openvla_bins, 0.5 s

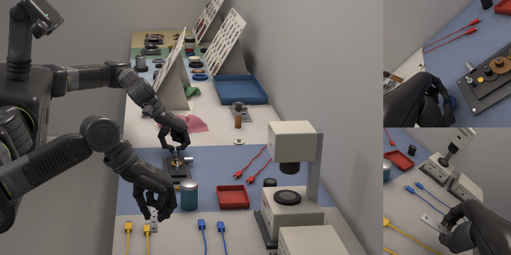R -80 185 1183, -1 93 37, 100 -2 7, 10, tips 15 34 124, 23 59 125, 6 59 125, -10 38 58, -22 41 51. L -52 75 1770, -1 93 37, -100 2 -7, 1, tips 18 -34 106, 20 -54 108, 6 -45 62, -10 -42 56, -22 -41 51. Base. Camera 733, 0 -93 -37

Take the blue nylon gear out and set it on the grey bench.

128 128 128 128 128 128 0 128 128 128 128 128 128 128 128 128 128 128 128 128 128 128 128 135 130 128 128 128 0 128 128 128 128 128 128 128 128 128 128 128 128 128 128 128 128 128 128
